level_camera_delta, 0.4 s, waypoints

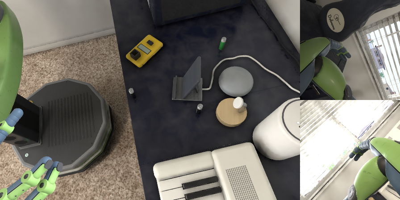R -203 270 72, 67 -2 74, 70 -30 -65, 118, tips 15 -28 141, 23 110 144, 6 110 144. L -166 250 664, 69 -8 -72, -72 -18 -67, 118, tips 15 27 141, 23 -110 144, 6 -110 144. Camera 1446, -10 91 41, 99 11 0

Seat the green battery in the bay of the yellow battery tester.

R510506510496498503486t500511502i500488500m500488500 L500500500
